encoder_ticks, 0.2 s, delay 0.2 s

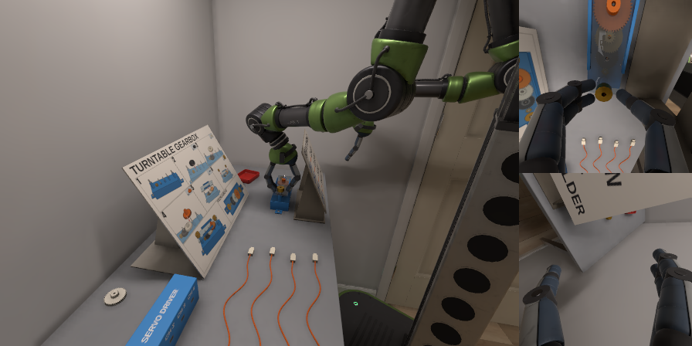R joints -15 -31 119 0 -83 0, 357 -147 182, 68 19 -71, 68 18 71, 126, tips 0 -75 146, 12 74 147, -12 74 147. L joints -4 1 79 23 -113 37, 396 161 85, 0 0 -100, -86 -51 0, 29, tips 0 24 145, 12 -22 147, -12 -22 146. Torso joints 837. Base. Camera -22 749 443, 61 -69 -39, -75 -66 1
1880,1691,3407,2051,1102,2045,126,0,-75,146,12,74,147,-12,74,147,2006,2063,2945,2312,763,2472,29,0,24,145,12,-22,147,-12,-22,146,837,0,0,2048

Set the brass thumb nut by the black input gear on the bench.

1880,1691,3407,2051,1102,2045,126,0,-75,146,12,74,147,-12,74,147,2006,2063,2945,2312,763,2473,14,0,17,145,12,-14,147,-12,-15,146,837,0,0,2048
